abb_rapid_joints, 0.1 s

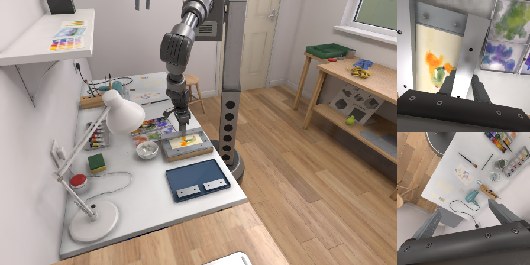R joints 148 14 -126 119 -44 31 -152, 451 -108 566, 15 6 -99, 24 97 10, 110. L joints 30 77 -109 116 -15 -36 -52, 142 460 58, 0 0 -100, 42 -91 0, 37. Torso joints 905. Base. Camera -41 1458 769, 8 -81 -58, -100 -9 0
T_ROB_R: MoveAbsJ [147.8,13.7,-126.4,119.2,-43.9,30.7,-151.6], vmax, fine, tool0;
T_ROB_R: g_MoveTo 110.0;
T_ROB_L: MoveAbsJ [30.5,77.2,-108.7,116.0,-15.1,-36.3,-51.8], vmax, fine, tool0;
T_ROB_L: g_MoveTo 37.2;
Set_torso [904.8];
Set_base [0.0,0.0,0.0];

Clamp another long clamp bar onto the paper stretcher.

T_ROB_R: MoveAbsJ [147.8,13.5,-126.4,119.1,-43.9,30.8,-151.5], vmax, fine, tool0;
T_ROB_L: MoveAbsJ [29.6,75.9,-108.8,114.1,-13.9,-35.7,-52.2], vmax, fine, tool0;
T_ROB_L: g_MoveTo 27.5;
